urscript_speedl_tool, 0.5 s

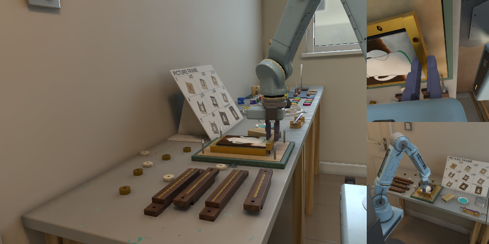R 251 245 877, -1 100 0, 89 1 -45, 10. Base. Camera 304, -1 20 98, 100 7 0

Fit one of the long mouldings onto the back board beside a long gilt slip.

speedl(in_tool([0.000, 0.000, -0.006, 0.00, 0.00, 0.00]), a=5)
rq_move(165)
set_base([0.000, 0.000, 0.000])
